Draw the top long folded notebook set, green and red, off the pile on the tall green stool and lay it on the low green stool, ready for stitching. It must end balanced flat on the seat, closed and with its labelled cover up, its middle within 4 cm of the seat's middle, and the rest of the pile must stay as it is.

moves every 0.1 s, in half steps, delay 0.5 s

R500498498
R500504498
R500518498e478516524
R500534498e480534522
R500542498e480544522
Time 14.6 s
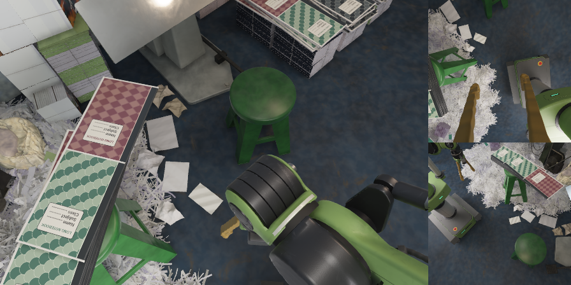C564 R510664279500600500600500494096e589527187

R500540498e482542522
R498530498e483538517
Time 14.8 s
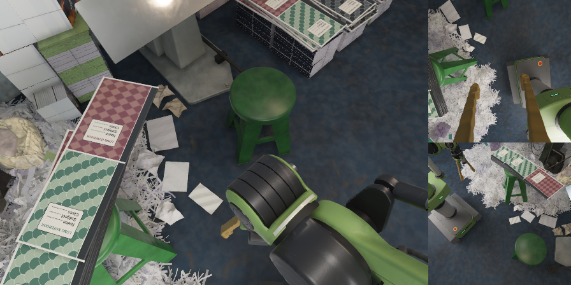C564 R511665279500600500600500494096e588527188

R498514498e483522517
hold
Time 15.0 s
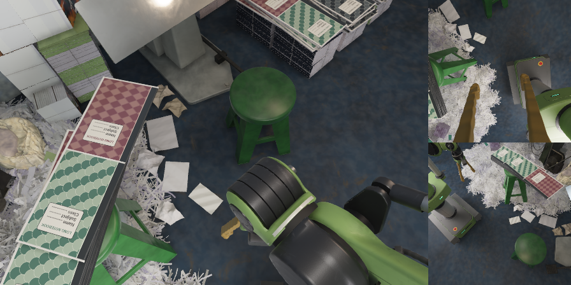C564 R511669279500600500600500494096e588531188

hold
hold
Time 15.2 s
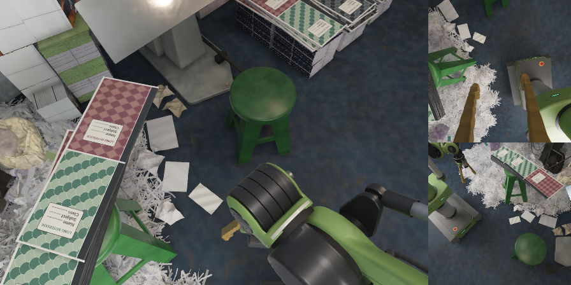C564 R511672279500600500600500494096e588533188

hold
R489502515501498506500
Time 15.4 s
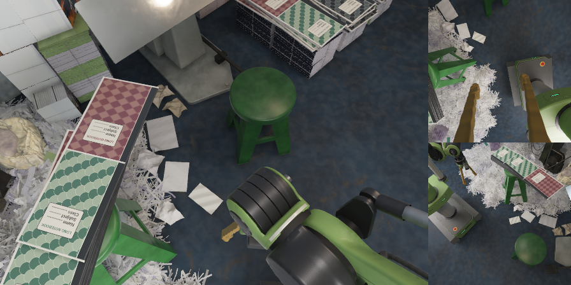C564 R510676279500600500600500494096e588537188

R477508534499498514500
R463514559498496522500
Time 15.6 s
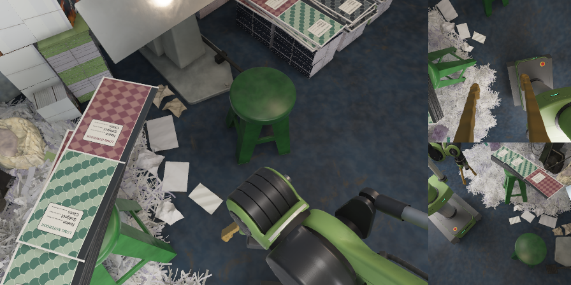C564 R510675279500600500600500494096e589538187

R452516576498494528500
R445518589499494532500
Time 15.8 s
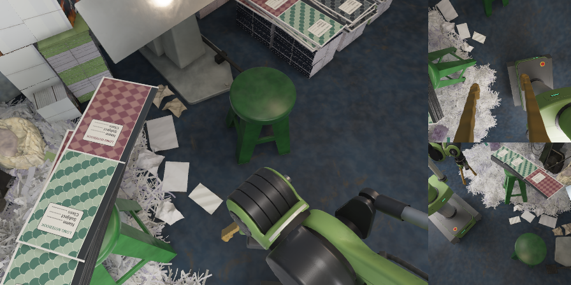C564 R510675279500600500600500494096e588538188

R443520589499494534500
R443520591499494534500
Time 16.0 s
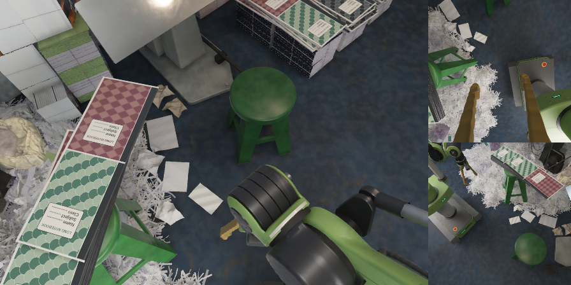C564 R508676283495600499600505495096e586538190

R444518593499494534500
R444518593499494534500
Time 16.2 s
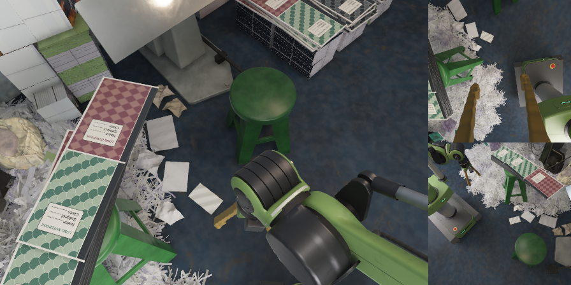C564 R505678288488599498599512496096e584538193

R443520591499494534500
R443520591499494534500
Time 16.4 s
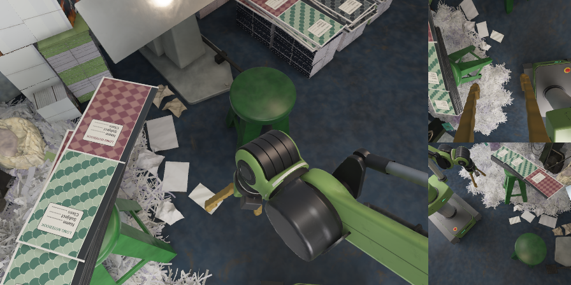C564 R497681301473596496596527499096e576539205

R443518591499494534500
R443518591497494534500
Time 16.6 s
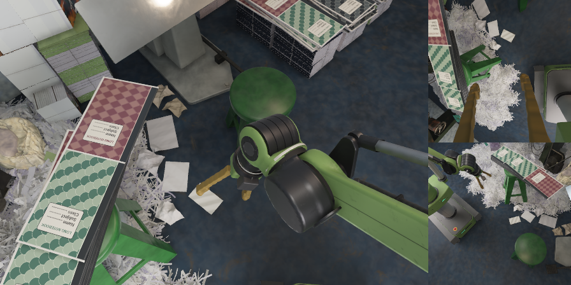C564 R493682308465593495593536500096e573540210

R446516593497494534500
R445516591499494534500
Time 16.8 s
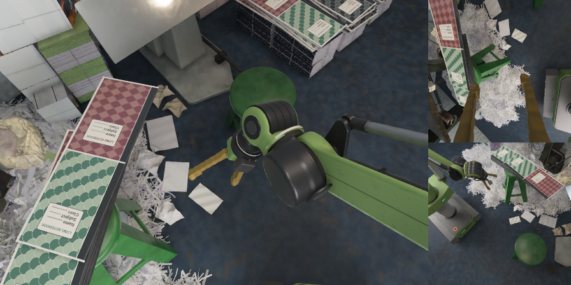C564 R487685318453588493588547502096e569542221

R445518591499494534500
R443518591499494534500
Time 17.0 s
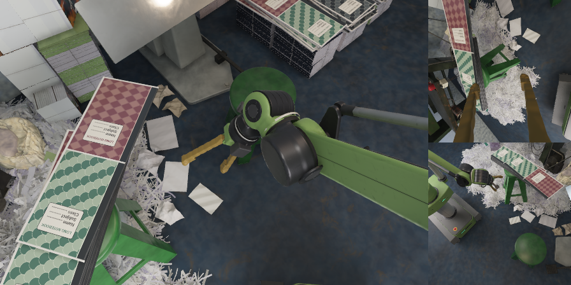C564 R481687328443581491582558503096e565546232

R445518591497494534500
R447516589497494534500
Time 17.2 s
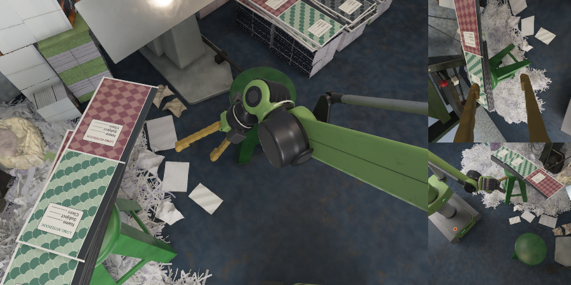C564 R474689338433573488574568504096e561552244

R449516589499494534500
R454514578499496530500
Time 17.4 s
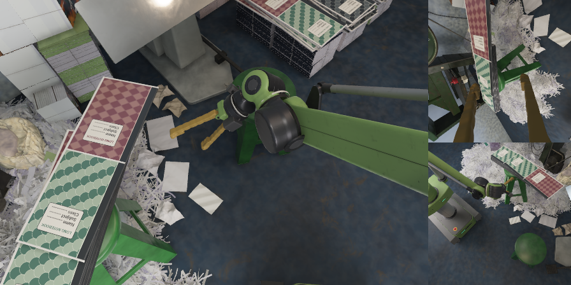C564 R469691348425564486564576506096e558559255

R460512570498496526500
R468508551500498520500
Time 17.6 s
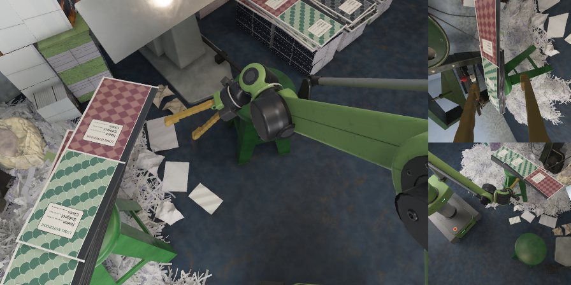C564 R461694361416552482552585506096e553572272

R479506536499500514500
R489500517
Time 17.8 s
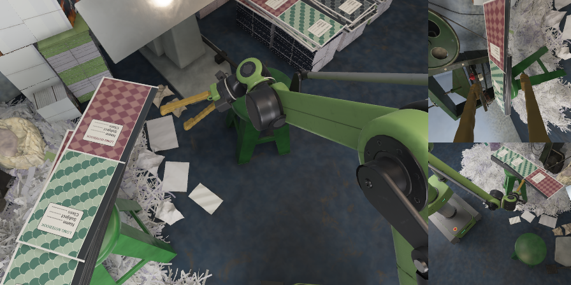C564 R456696370411541480541591507096e551582282

hold
R500496498500500502500
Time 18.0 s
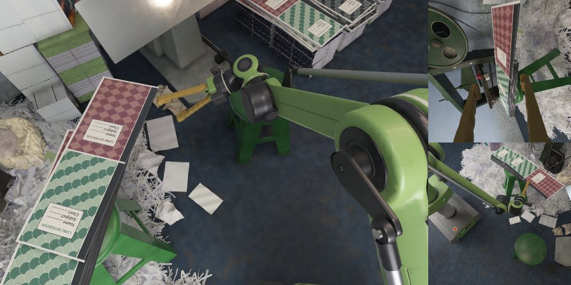C564 R452697376409534478534594506096e550588285

hold
hold
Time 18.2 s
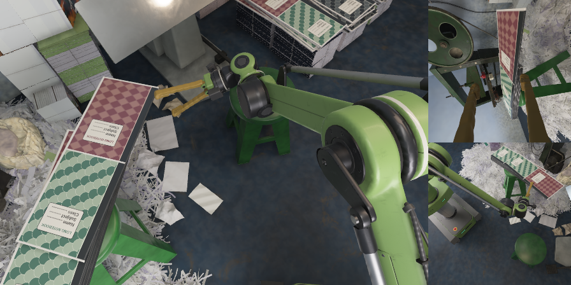C564 R449699382407527477526596506096e548598292

hold
hold
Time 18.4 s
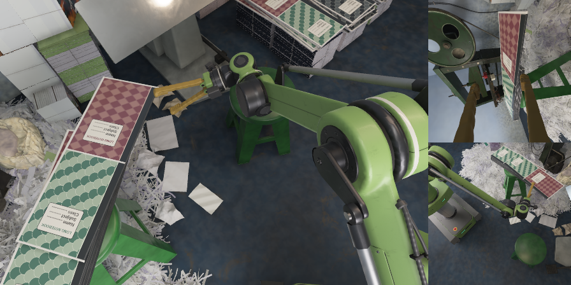C564 R448699383406526477525597506096e547599293

hold
R498496498
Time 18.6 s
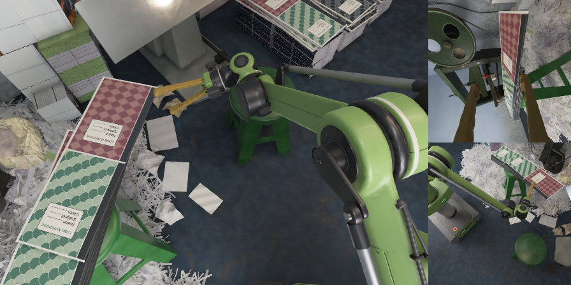C564 R448699383406525477525597506096e547599293

hold
R500496498
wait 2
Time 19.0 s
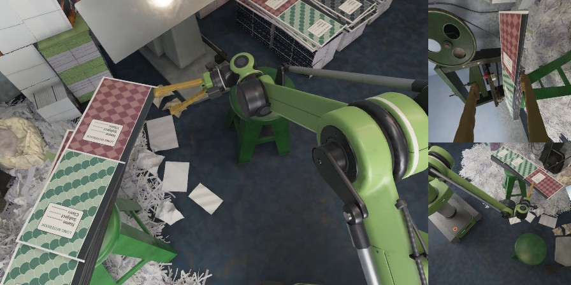C564 R448699383406525477525597506096e547599293

R490516497500500504496
R478536496499500510489
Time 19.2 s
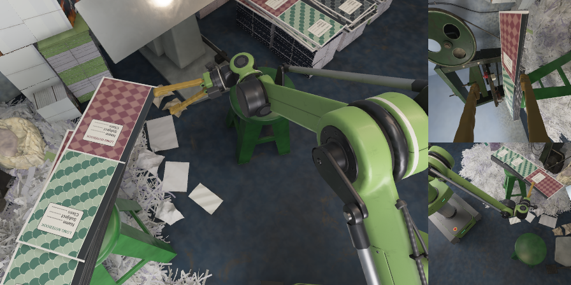C564 R448698383406525477525597506096e547599293

R463560495495502516500
R455574496494502523480
R447582492494500523500
R443576491496500522478
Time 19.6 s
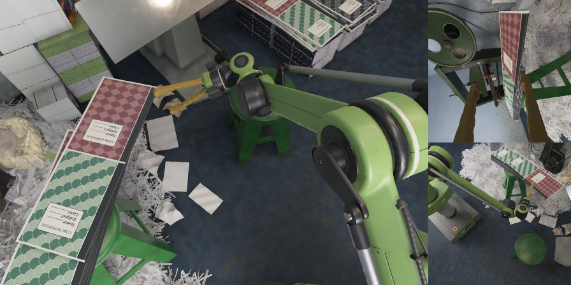C564 R448698383406525477525597506096e547599293

R437558489497500516500
R433540486497500510470
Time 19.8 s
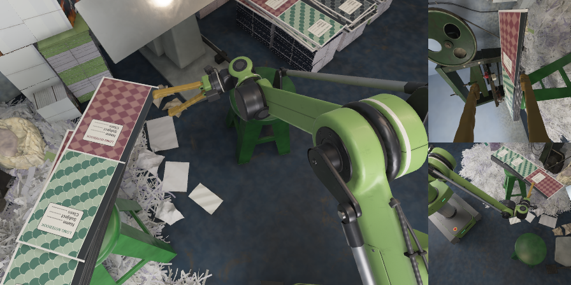C564 R446702382405522477521598506095e546603294

R432520484
R437510485500502502477
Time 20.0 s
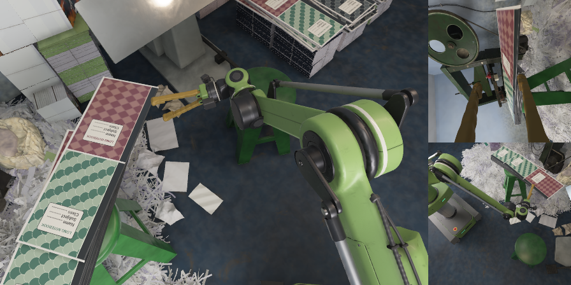C564 R440713382403512477511599502076e540618300

R449502486
R463500489
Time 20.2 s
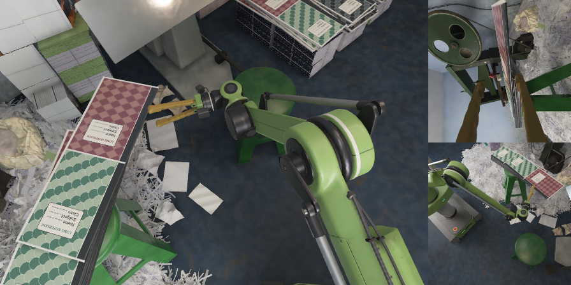C564 R435719381403505477505600501071e538624301

R479498494
hold
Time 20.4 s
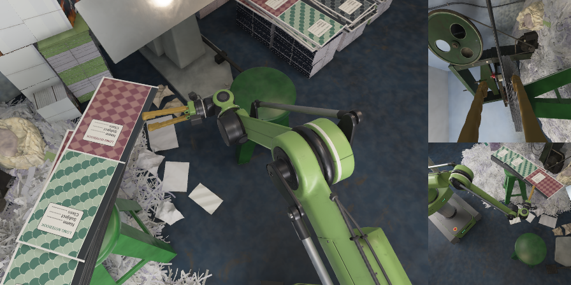C564 R428723380403501476501600500054e534632302

hold
hold
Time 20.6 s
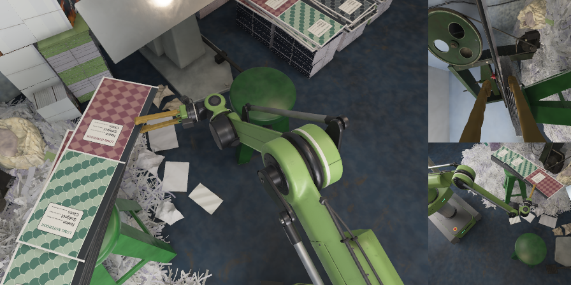C564 R421725378403500477500600500037e530634301

R500498500500500500469
hold
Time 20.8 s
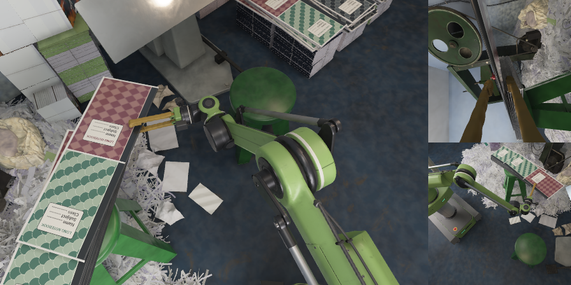C564 R417725377403500477500600500031e528635300

hold
hold
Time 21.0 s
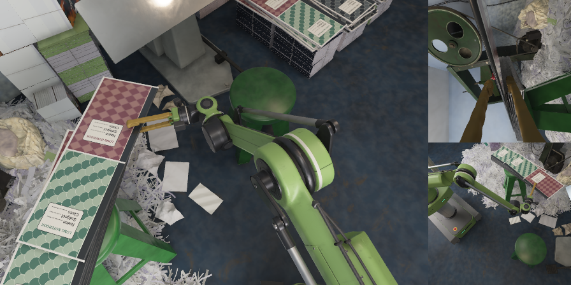C564 R416725377403500477500600500031e527635300

hold
hold
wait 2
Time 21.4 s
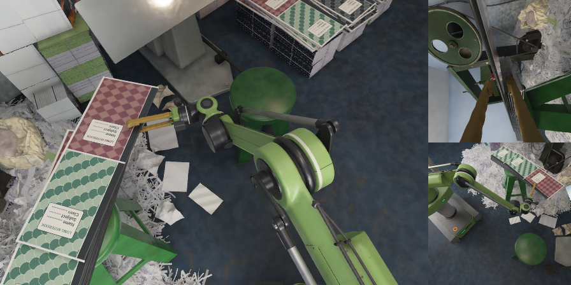C564 R416725377403500477500600500031e527636300

hold
hold
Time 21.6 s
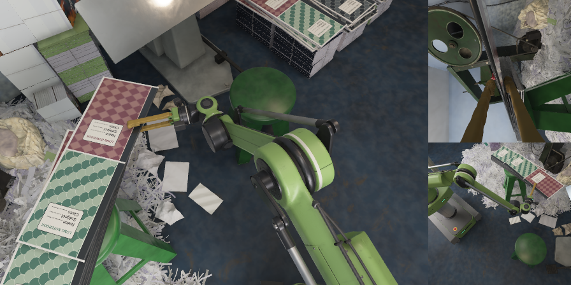C564 R416725377403500477500600500018e527636300

R500490498498500502500
R500480498497500506500
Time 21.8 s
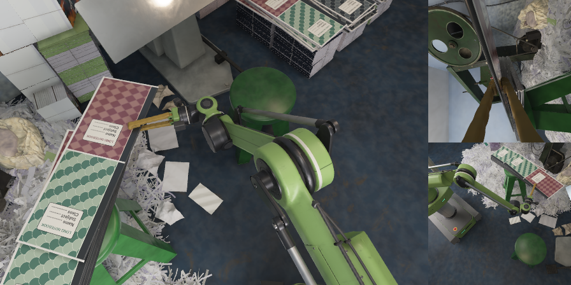C564 R416726377403500477500600500006e527636300

R500472498495500508500
R500468498493498511500
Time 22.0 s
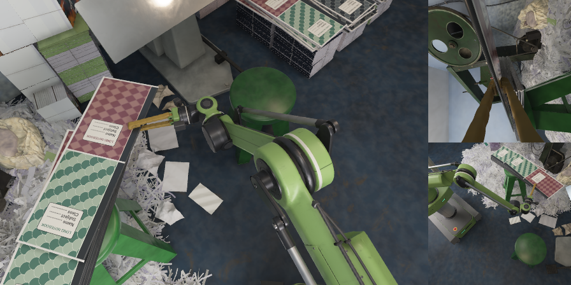C564 R416725377403500477500600500005e527636300

R500468498493498511500
R500470500491500513500
